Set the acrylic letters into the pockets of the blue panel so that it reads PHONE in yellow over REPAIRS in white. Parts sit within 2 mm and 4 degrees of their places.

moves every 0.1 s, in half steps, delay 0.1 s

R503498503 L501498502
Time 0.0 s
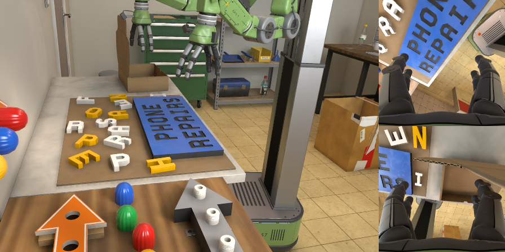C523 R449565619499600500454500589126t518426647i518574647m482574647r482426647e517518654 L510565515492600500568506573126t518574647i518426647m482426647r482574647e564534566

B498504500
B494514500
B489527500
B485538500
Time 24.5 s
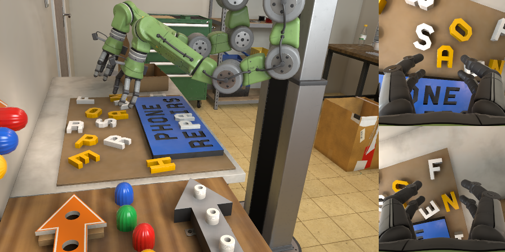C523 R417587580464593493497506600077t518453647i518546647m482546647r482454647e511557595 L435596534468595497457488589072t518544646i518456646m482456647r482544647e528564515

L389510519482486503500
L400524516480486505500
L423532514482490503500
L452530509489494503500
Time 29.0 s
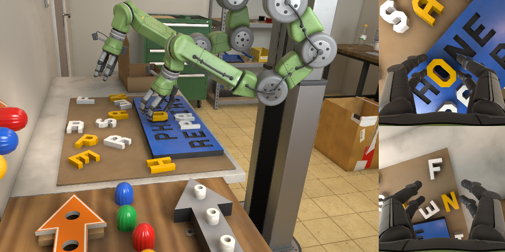C523 R417587580464593493497506600077t518453647i518546647m482546647r482454647e510557595 L474604525468592522555500583057t518536647i518464646m482462647r482538646e567572505

L502506501
L502504501r500491499
hold
Lm500509499
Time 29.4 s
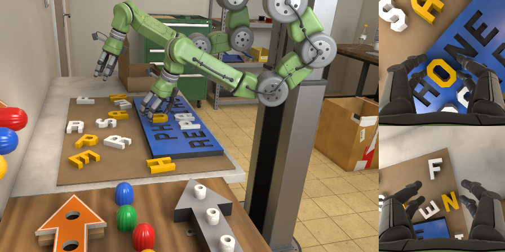C523 R417587580464593493497506600077t518453647i518546647m482546647r482454647e510557595 L474606525468592522555500583057t518537647i518464646m482462646r482538646e567572505

hold
Lt500503500i500497500m500506499r500494499
Lt500509500i500491500m500499500r500500501
Lt500509500i500490500m500497500r500503500
Li500493500m500496500r500504500
Lm500496500r500505500
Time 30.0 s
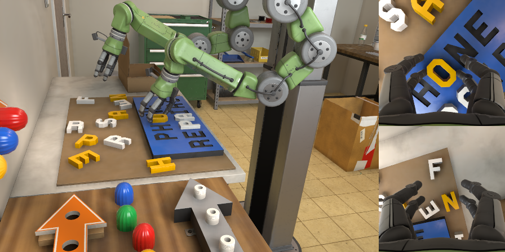C523 R417587580464593493497506600077t518453647i518546647m482546647r482454647e510557595 L474606525468592522555500583074t518545647i518455647m482460646r482540647e567572505

Lm500495500r500505500
Lm500495500r500504500
Lr500503500
L502494501
L502470501
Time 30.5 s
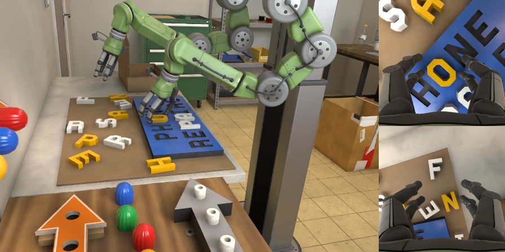C523 R417587580464593493497506600077t518453647i518546647m482546647r482454647e510557595 L474606525468592522555500583076t518546647i518454647m482454646r482546647e567572505

L501446498498500499500t500502500i500498500m500498500r500502500
L489452489496498501500
L470472475494496500500
L444488453489492501500
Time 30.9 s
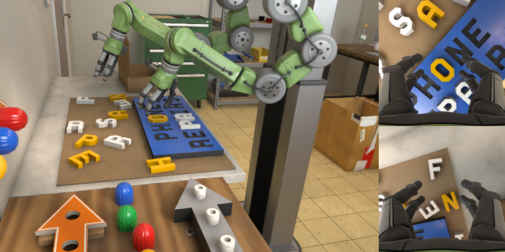C523 R417587580464593493497506600077t518453647i518546647m482546647r482454647e510557595 L472597523467592520555502584079t518548647i518453647m482453646r482547647e562569505

L425492435487490503500
L415496426489490503500
L413498424491490502500
L413498424495490503500
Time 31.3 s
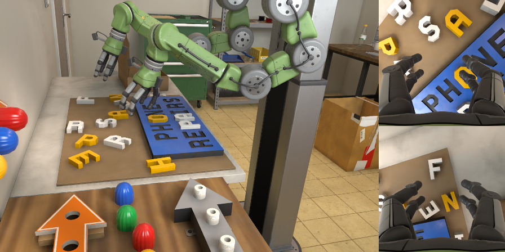C523 R417587580464593493497506600077t518453647i518546647m482546647r482454647e510557595 L455596509466593510549508587079t518548647i518452647m482452646r482547647e546566504

L413498424499490502500
L414498422504492501500
L414502420508492502500
L421518426510494501500
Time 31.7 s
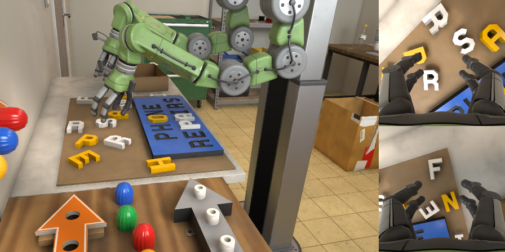C523 R417587580464593493497506600077t518453647i518546647m482546647r482454647e511557595 L437596493466593509543507590079t518548647i518452647m482452646r482547647e528562498

L430530437512496501500
L452532456510496503500
L476526475506496502500
L492514492
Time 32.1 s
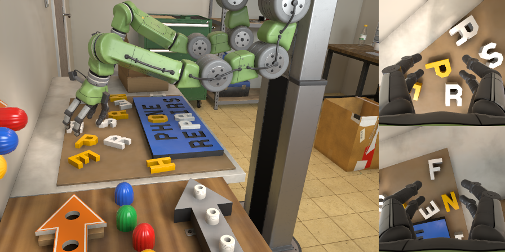C523 R417587579464593493497506600077t518453647i518546647m482546647r482454647e511557595 L424602481466593515541500591079t518548647i518452647m482452646r482547647e518559491

hold
hold
L502500501
L502502501
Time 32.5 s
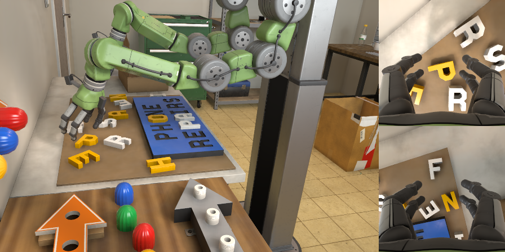C523 R417587580464593493497506600077t518453647i518546647m482546647r482454647e511557595 L423603481465593515540500592079t518548647i518452647m482452646r482547647e518559491

L502514501
L502528501500502500500
L502530501
L502524501t500497500i500503500m500503500r500497500
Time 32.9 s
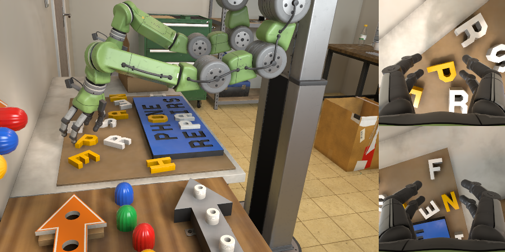C523 R417587580464593493497506600077t518453647i518546647m482546647r482454647e511557595 L423607481466593516541500591079t518548647i518452647m482452646r482547647e518560491

L504514501t500495500i500505500m500505500r500495500
Lt500495500i500505500m500505500
Lt500496500i500505500m500505500r500495500
Lt500497500i500506500m500506500r500494500
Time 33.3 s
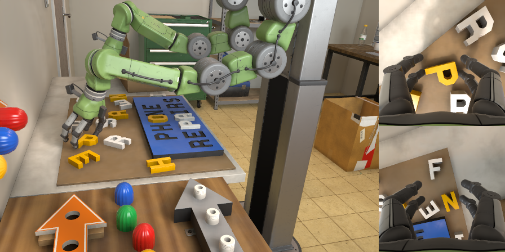C523 R417587580464593493497506600077t518453647i518546647m482546647r482454647e511557595 L423610481466593516541500591070t518543647i518457647m482457646r482543647e519561491

Lt500488499i500519498m500519498r500481498
L500494500t500480496i500529493m500531493r500469493
L500470500t500502500i500496500m500501500r500499500
L504446501499498502500
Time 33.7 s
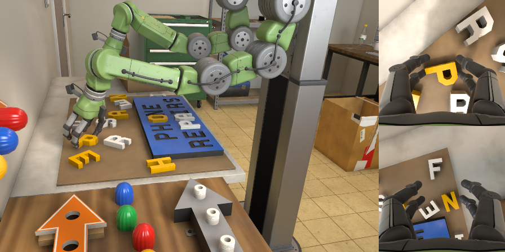C523 R417587580464593493497506600077t518453647i518546647m482546647r482454647e511557595 L423609481466593516541500591033t518528645i518479643m482460646r482540647e518560491

L516440502499488502500i500482503
L531450502500474500500m500502500
L549472503501454498500m500503500
L565490504501438498500r500497499
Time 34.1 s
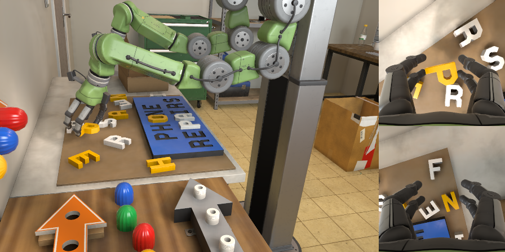C523 R417587580464593493497506600077t518453647i518546647m482546647r482454647e511557595 L427598481463592511528500596064t518540647i518460646m482458647r482542647e524561494

L575500506500430500500
L579500505500426500500m500504500
L579500505501426498500r500497500
L579500505501426498500r500496500
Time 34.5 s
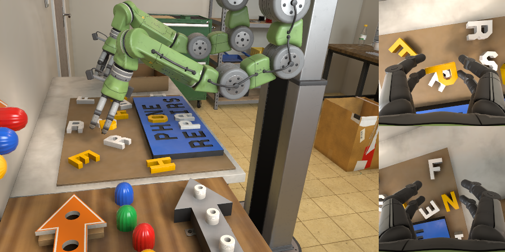C523 R417587580464593493497506600077t518453647i518546647m482546647r482454647e511557595 L443598481462592491477500597064t518540647i518460646m482458647r482542646e539568500

L579502505501426498500m500505500
L581502506501426498500
L581500506499426498500
L583500507499426498500m500505500r500495500
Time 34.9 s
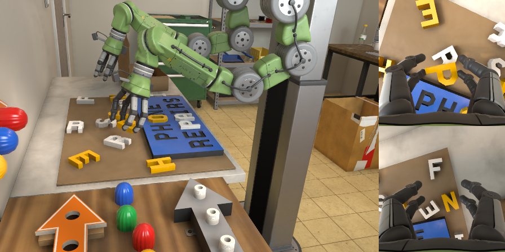C523 R417587580464593493497506600077t518453647i518546647m482546647r482454647e510557595 L460598482472592474430499571064t518540647i518460646m482459647r482542646e549569504

L583502508501426498500
L583504508501426498500
L576506509501432498500r500494500
L566510508501442498500m500506499
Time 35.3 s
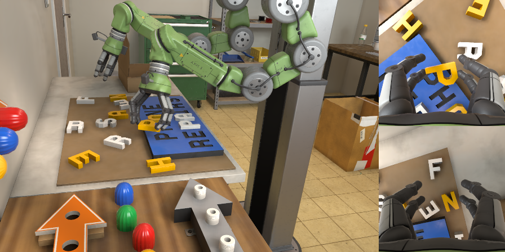C523 R417587580464593493497506600077t518453647i518546647m482546647r482454647e510557595 L477598484489592463403499526064t518540647i518460646m482459647r482542646e557568505

L546518505501460498500
L528522504499476498500r500494500
L514516502
Lm500506500r500493500
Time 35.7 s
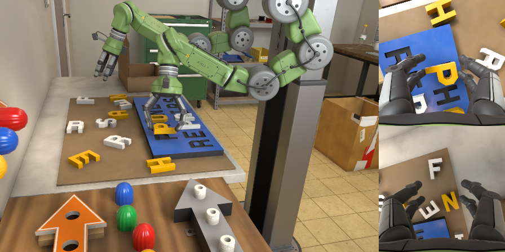C523 R417587580464593493497506600077t518453647i518546647m482546647r482454647e510557595 L486601485499592462400499500064t518540647i518460646m482459646r482542647e559568505

hold
Lm500507500
L502500501502498501500r500493500
L503506503502496501500
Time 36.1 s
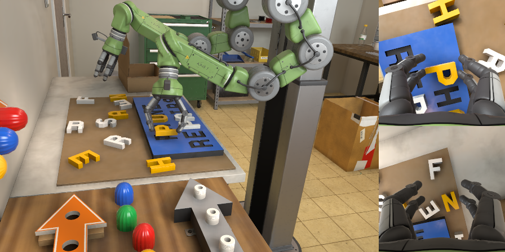C523 R417587580464593493497506600077t518453647i518546647m482546647r482454647e510557595 L486602485500593462400500499064t518540647i518460646m482459647r482541647e559568505

L503512503500494500500
L503514503m500508499r500492499
L502512501500498500500
L502508501
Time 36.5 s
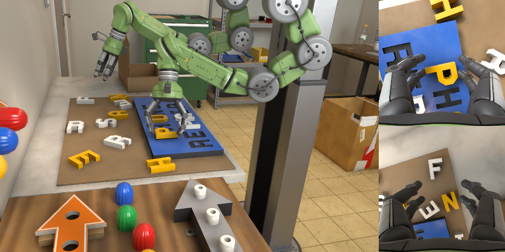C523 R417587580464593493497506600077t518453647i518546647m482546647r482454647e510557595 L486605485501593462400500496064t518540647i518460646m482459647r482541647e559569505

L502506501
Lr500492499
L502500501
Lm500509499
hold
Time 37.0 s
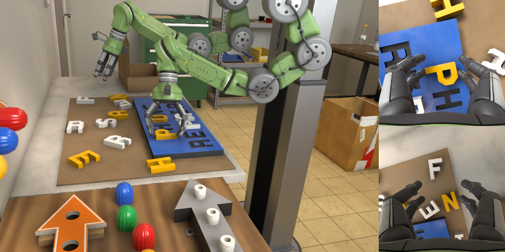C523 R417587580464593493497506600077t518453647i518546647m482546647r482454647e510557595 L486606485501593462400500496064t518540647i518460646m482459647r482541647e559570505

Lt500503500i500497500m500506499r500495499
Lt500509500i500491500m500499500r500501500
Lt500509500i500491500m500496500r500504500
Lm500495500r500505500
Lm500494500r500505500
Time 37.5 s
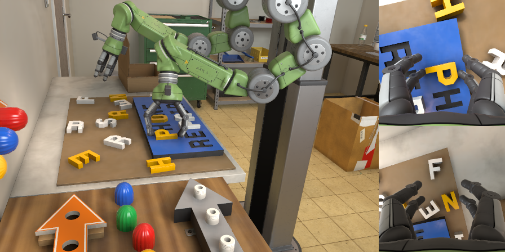C523 R417587580464593493497506600077t518453647i518546647m482546647r482454647e510557595 L486606485501593462400500496082t518549647i518451646m482456647r482544647e559570505

Lm500495500r500505500
Lm500496500
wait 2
Lr500501500
L502494499
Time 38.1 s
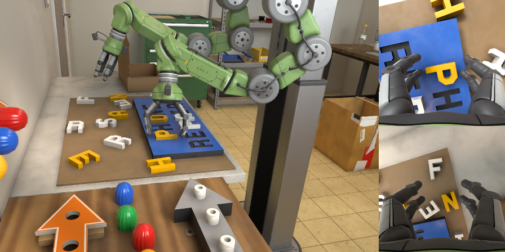C523 R417587580464593493497506600077t518453647i518546647m482546647r482454647e510557595 L486606485501593462400500496083t518550647i518451646m482451647r482549647e559570505

L502470499
Re498502499 L499448498t500497500i500503500m500503500r500497500e494458500
L486452490505506504500t500491500i500509500m500508500r500492500
L469472477510516509500t500488500i500512500m500512500r500488500
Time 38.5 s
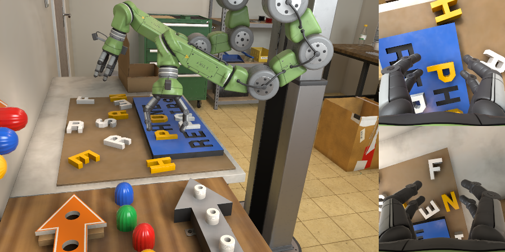C523 R417587580464593493497506600077t518453647i518546647m482546647r482454647e510557595 L486599485501593463400499497080t518548647i518452646m482452647r482548647e558564505

L441486457515526514500i500512500m500512500r500488500
L420492443518534517500t500493500i500511500m500511500r500489500
L408494437514538518500i500505500m500505500r500495500
L404494436508538517500t500495500i500504500m500505500r500495500
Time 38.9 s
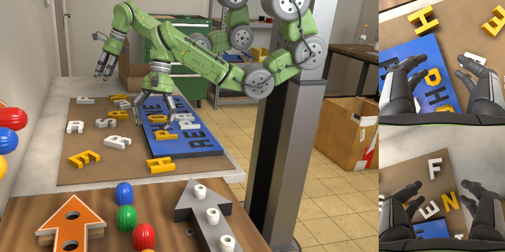C523 R417587580464593493497506600077t518453647i518546647m482546647r482454647e510558595 L469596474483596476403487520053t518535647i518467646m482466647r482534647e549568501

L405494438501538513500t500497499i500504499m500504499r500496499
L405496440493536509500t500489497i500517496m500517496r500483496
L404498442487534503500t500498500i500503500m500503500r500496500
L403502444482534497500t500501501i500496501m500496501r500504501
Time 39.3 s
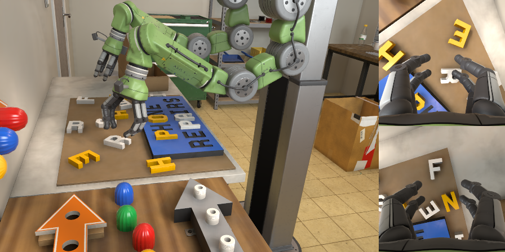C523 R417587580464593493497506600077t518453647i518546647m482546647r482454647e510558595 L448596460473594480412484545034t518527645i518477645m482477645r482523645e533565494

L410518450479530492500i500492502m500492502r500508502
L422534458478524490500
L447534473483516493500
L471526486488510497500
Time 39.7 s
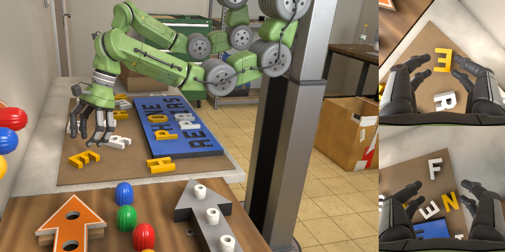C523 R417587579464593493497506600077t518453647i518546647m482546647r482454647e511558595 L432601451476593473420497560045t518531646i518469646m482469647r482531647e519560490

L489514495
hold
hold
hold
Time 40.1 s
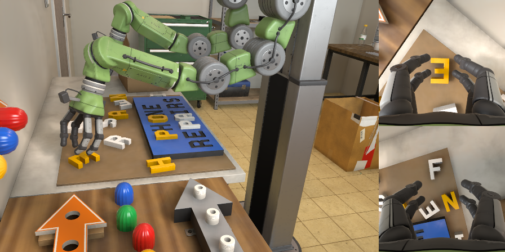C523 R417587580464593493497506600077t518453647i518546647m482546647r482454647e511558595 L430603450476592470422500563046t518531646i518469646m482469647r482531647e518560490

L501516502498500499500
L503530503
L504532501
L502522501t500498500i500503500m500503500r500497500
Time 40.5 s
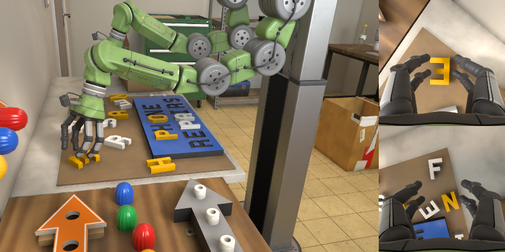C523 R417587580464593493497506600077t518453647i518546647m482546647r482454647e511558595 L430607450476592469422500563046t518531646i518469646m482469647r482531647e518562491

L502512501t500495500i500505500m500505500r500495500
Lm500505500r500495500
Lt500495500i500505500m500505500r500495500
Lt500496499i500506499m500506499r500494499
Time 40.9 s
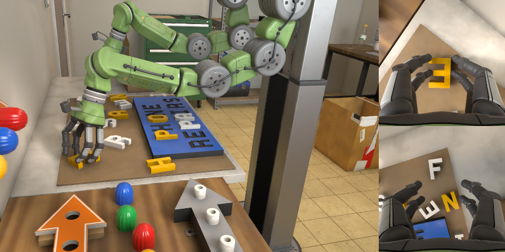C523 R417587580464593493497506600077t518453647i518546647m482546647r482454647e511558595 L430610450476592469422500563037t518526646i518474646m482473647r482526647e519563491

Lt500488496i500517494m500518494r500482494
L502494501t500482493i500527489m500528488r500471488
L502472501t500486495i500520492m500526490r500474490
L503448503t500509504i500487506m500501501r500499501
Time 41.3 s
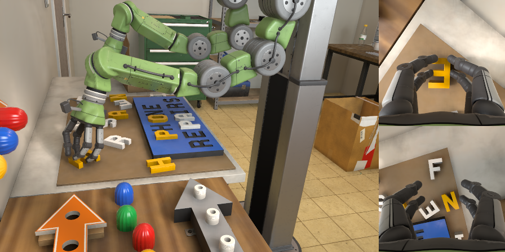C523 R417587580464593493497506600077t518453647i518546647m482546647r482454647e511558595 L430609450476592469422500563000t518511641i518495639m482476646r482524646e518562491

L510440517500490500500t500514506i500480508
L517450536500474500500m500501501
L528470564500454500500
L539490585500438500500r500497499
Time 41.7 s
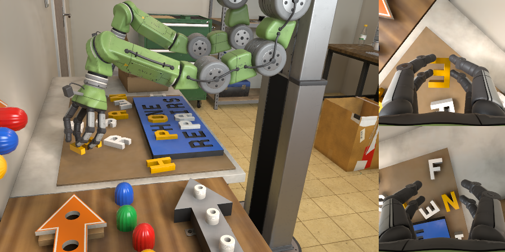C523 R417587579464593493497506600077t518453647i518546647m482546647r482454647e511558595 L432598455479592467415500552028t518523647i518478646m482474647r482525647e518560495

L543500599500428500500m500504499
L544500602501426498500r500497499
L544500604501426498500r500496499
L544500604501426498500m500505499
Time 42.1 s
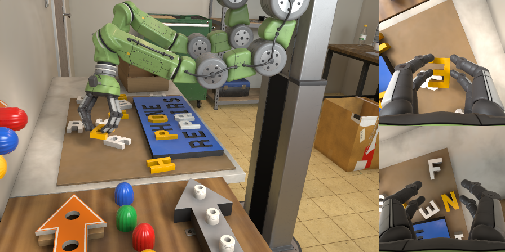C523 R417587580464593493497506600077t518453647i518546647m482546647r482454647e511558595 L441598476498592461400499504030t518523647i518477646m482475647r482525647e517558504

L546500604501426498500
L546500604500426500500r500495499
L545500606500426500500m500505499
L545500606502424499500m500506498
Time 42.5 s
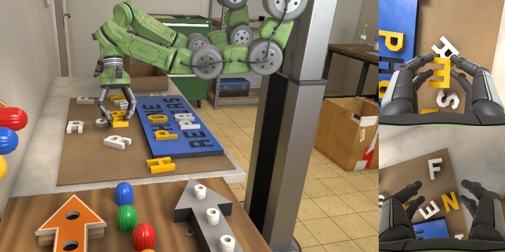C523 R417587580464593493497506600077t518453647i518546647m482546647r482454647e511558595 L451598498518592465412499452030t518523647i518477646m482475647r482525647e515551512

L545498606502424499500r500494498
L545498606502426499500
L543498607501426498500m500506498
L543500607501426498500r500494498
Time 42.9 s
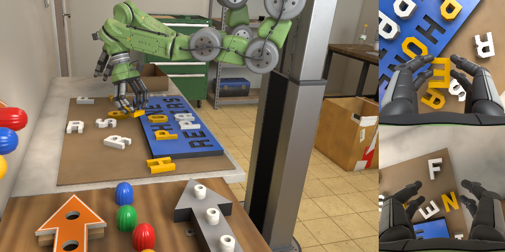C523 R417587580464593493497506600077t518453647i518546647m482546647r482454647e511558595 L460598521533592480449499414030t518523647i518477646m482475647r482525647e515539517

L543500607502426501500m500507498
R502498499 L543500605502426501500r500493498
L537504598502432499500
L531510583502442499500
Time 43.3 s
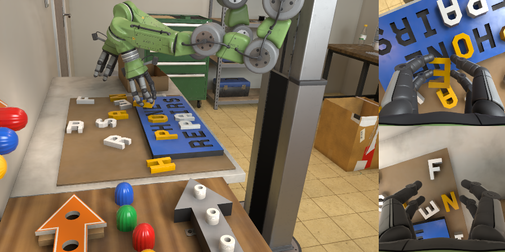C523 R417587580464593493497506600077t518453647i518546647m482546647r482454647e510558595 L469598547539592501505499400030t518523647i518477646m482475647r482525646e518541521

L523516558502458499500m500508498r500492498
L516520533502476501500
L508514515502490501500
hold
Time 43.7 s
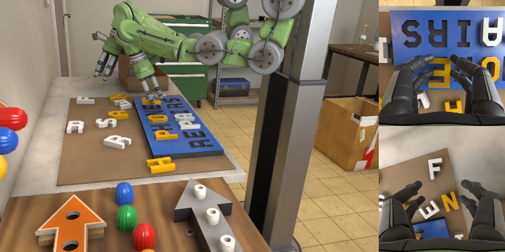C523 R417587580464593493497506600077t518453647i518546647m482546647r482454647e510558595 L472602556537592509525500403030t518523647i518477646m482475647r482525646e521549522

L502498499500498500500r500491498
Lm500509498
hold
hold
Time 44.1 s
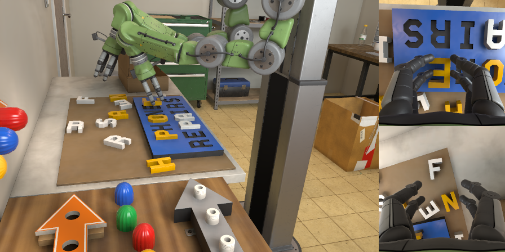C523 R417587580464593493497506600077t518453647i518546647m482546647r482454647e510558595 L472602556538592510527500404030t518523647i518477646m482475647r482525647e521549522

Lr500490498
hold
Lm500510498
Lr500490498
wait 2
L501504496
L501512496m500511497r500489497
L501512498
